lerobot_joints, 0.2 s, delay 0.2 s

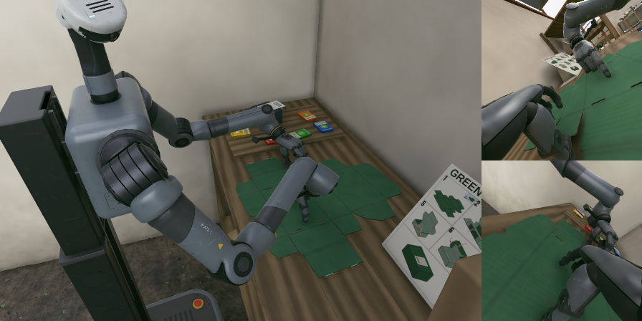R joints 25 21 -27 93 61 -79 -51, 535 -48 836, 1 3 -100, 5 100 3, 64, tips 18 -11 122, 28 96 126, 6 44 75, -13 40 66. L joints 26 22 -6 72 84 -67 -72, 638 145 849, 19 -44 -88, -33 81 -48, 32, tips 17 -13 109, 27 -80 112, 6 -43 75, -13 -41 67. Torso joints 696. Base. Camera 114 -771 1613, 25 78 -57, 94 -34 -6
{"right_j1.pos": 24.9, "right_j2.pos": 20.7, "right_j3.pos": -27.5, "right_j4.pos": 92.5, "right_j5.pos": 60.6, "right_j6.pos": -78.9, "right_j7.pos": -51.4, "right_grip.pos": 67, "right_thumb_x.pos": 18.0, "right_thumb_y.pos": -10.9, "right_thumb_z.pos": 121.6, "right_index_x.pos": 28.1, "right_index_y.pos": 96.4, "right_index_z.pos": 125.7, "right_middle_x.pos": 5.6, "right_middle_y.pos": 43.5, "right_middle_z.pos": 75.3, "right_ring_x.pos": -13.1, "right_ring_y.pos": 39.8, "right_ring_z.pos": 66.5, "left_j1.pos": 26.2, "left_j2.pos": 22.0, "left_j3.pos": -5.8, "left_j4.pos": 72.0, "left_j5.pos": 84.2, "left_j6.pos": -66.7, "left_j7.pos": -71.8, "left_grip.pos": 33, "left_thumb_x.pos": 17.0, "left_thumb_y.pos": -13.4, "left_thumb_z.pos": 109.4, "left_index_x.pos": 27.0, "left_index_y.pos": -80.3, "left_index_z.pos": 111.7, "left_middle_x.pos": 5.6, "left_middle_y.pos": -43.5, "left_middle_z.pos": 74.9, "left_ring_x.pos": -13.1, "left_ring_y.pos": -40.5, "left_ring_z.pos": 66.8, "t1.pos": 695.8, "forward.pos": 0.0, "left.pos": 0.0, "turn_left.pos": 0.0}

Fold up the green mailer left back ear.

{"right_j1.pos": 24.7, "right_j2.pos": 20.5, "right_j3.pos": -27.7, "right_j4.pos": 91.3, "right_j5.pos": 60.6, "right_j6.pos": -78.1, "right_j7.pos": -52.3, "right_grip.pos": 52, "right_thumb_x.pos": 16.0, "right_thumb_y.pos": -8.1, "right_thumb_z.pos": 122.3, "right_index_x.pos": 28.0, "right_index_y.pos": 94.9, "right_index_z.pos": 126.0, "right_middle_x.pos": 5.6, "right_middle_y.pos": 43.5, "right_middle_z.pos": 75.2, "right_ring_x.pos": -13.0, "right_ring_y.pos": 39.8, "right_ring_z.pos": 66.4, "left_j1.pos": 24.5, "left_j2.pos": 18.6, "left_j3.pos": 1.8, "left_j4.pos": 70.7, "left_j5.pos": 95.5, "left_j6.pos": -69.0, "left_j7.pos": -80.5, "left_grip.pos": 30, "left_thumb_x.pos": 19.6, "left_thumb_y.pos": -16.3, "left_thumb_z.pos": 109.1, "left_index_x.pos": 26.7, "left_index_y.pos": -80.5, "left_index_z.pos": 111.7, "left_middle_x.pos": 5.6, "left_middle_y.pos": -43.5, "left_middle_z.pos": 75.0, "left_ring_x.pos": -13.2, "left_ring_y.pos": -40.7, "left_ring_z.pos": 67.1, "t1.pos": 695.2, "forward.pos": 0.0, "left.pos": 0.0, "turn_left.pos": 0.0}
